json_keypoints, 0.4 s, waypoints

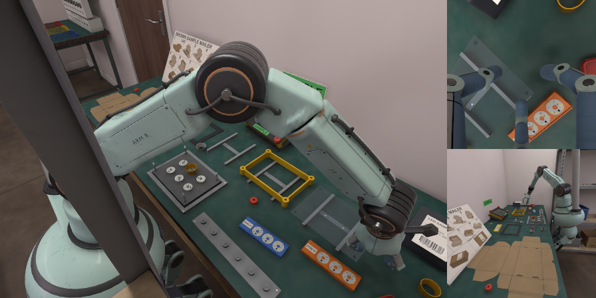R 418 -485 79, 36 -8 -93, -92 -20 -34, 55, tips 0 -36 146, 31 18 146, -31 18 147. Base. Camera -64 -493 694, 48 59 -65, 76 -65 -4
{"arm": {"points": [374.8, -474.8, 190.8, 452.7, -477.1, 92.2, 383.8, -492.4, 66.6], "thumb": [0.0, -35.7, 146.0], "index": [30.8, 17.6, 146.3], "middle": [-30.6, 18.0, 146.5]}, "base": [0.0, 0.0, 0.000]}

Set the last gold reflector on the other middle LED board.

{"arm": {"points": [392.5, -528.7, 182.4, 470.7, -566.2, 91.4, 406.5, -545.2, 58.6], "thumb": [0.0, -35.8, 146.0], "index": [30.8, 17.7, 146.2]}, "base": [-0.1, 0.0, 0.000]}
